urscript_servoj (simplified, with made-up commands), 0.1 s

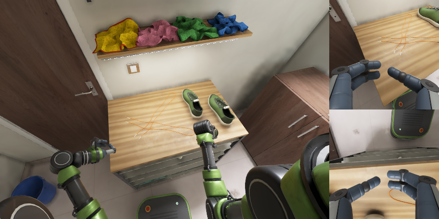R joints 5 -7 107 -39 -89 -106, 425 -323 951, 0 0 -100, -14 99 0, 13, tips 0 -16 130, 12 14 130, -12 14 130. L joints 32 -14 121 59 -110 35, 451 247 1068, 69 -26 -67, -41 -91 -7, 13, tips 0 15 129, 12 -15 131, -12 -15 131. Torso joints 790. Base. Camera 108 -14 1787, 59 -9 -80, -15 -99 0
right: servoj([0.0901, -0.1293, 1.8715, -0.6785, -1.5531, -1.8539])
right: rq_move(229)
right: set_thumb([0.000, -0.016, 0.130])
right: set_index([0.012, 0.014, 0.130])
right: set_middle([-0.012, 0.014, 0.130])
left: servoj([0.5559, -0.2427, 2.1123, 1.0349, -1.9193, 0.6070])
left: rq_move(229)
left: set_thumb([0.000, 0.015, 0.129])
left: set_index([0.012, -0.015, 0.131])
left: set_middle([-0.012, -0.015, 0.131])
set_torso([0.790])
set_base([0.000, 0.000, 0.0000])

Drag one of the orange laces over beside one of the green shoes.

right: servoj([0.0892, -0.1338, 1.8775, -0.6789, -1.5541, -1.8534])
right: rq_move(228)
right: set_thumb([0.000, -0.016, 0.129])
left: servoj([0.5605, -0.2459, 2.1158, 1.0363, -1.9226, 0.6042])
left: rq_move(228)
left: set_thumb([0.000, 0.016, 0.129])
set_base([0.044, -0.017, 0.0630])
